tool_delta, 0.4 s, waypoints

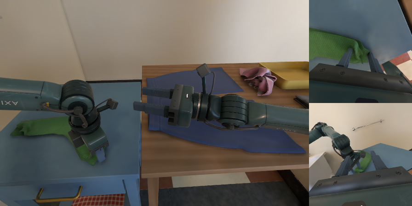R -29 219 308, -97 0 24, 24 3 97, 60. L -176 390 273, -7 99 8, 66 10 -74, 49. Base. Camera 1205, 0 61 80, 100 0 0

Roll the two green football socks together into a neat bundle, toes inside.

R499501501 L499481506502500500471 B500500500
